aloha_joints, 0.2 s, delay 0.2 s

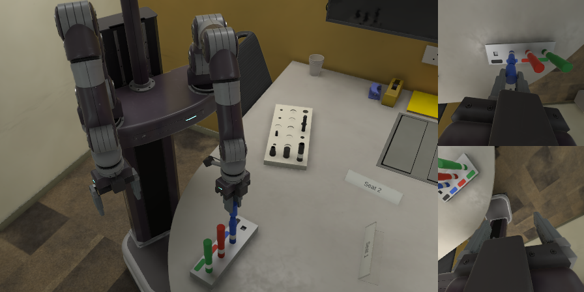R joints 15 4 27 118 0 30 -15, 342 -264 318, 0 0 -100, 0 -100 0, 94. L joints -21 33 33 85 0 29 31, 441 41 207, 0 0 -100, 16 -99 0, 24. Torso joints 809. Base. Camera 1148 -443 1184, -64 40 -65, 54 84 -1
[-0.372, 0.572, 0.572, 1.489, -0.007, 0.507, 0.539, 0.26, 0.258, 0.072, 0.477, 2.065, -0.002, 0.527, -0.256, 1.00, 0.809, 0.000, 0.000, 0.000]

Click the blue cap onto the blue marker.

[-0.373, 0.638, 0.595, 1.456, -0.008, 0.448, 0.540, 0.00, 0.258, 0.072, 0.477, 2.066, -0.002, 0.527, -0.256, 1.00, 0.809, 0.000, 0.000, 0.000]
